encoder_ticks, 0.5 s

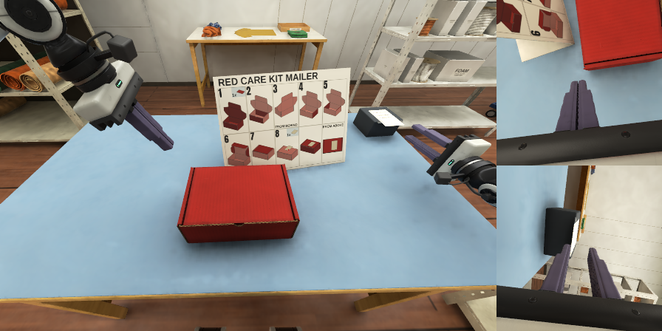R joints 83 75 -118 73 -103 -31 108, 646 -554 98, 99 10 -9, 9 1 100, 30. L joints 124 53 -112 103 115 -71 -43, 489 195 182, 18 -30 -94, -98 -5 -17, 1. Torso joints 283. Base. Head 0 46. Camera 151 0 453, 70 0 -72, 0 -100 0
2991,2907,702,2875,882,1698,3282,30,3454,2646,771,3218,3358,1239,1562,1,283,0,0,2048,2047,2569

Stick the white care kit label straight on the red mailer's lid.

2939,2803,706,2744,899,1650,3320,29,3454,2646,771,3218,3357,1239,1562,5,283,0,0,2048,2046,2569
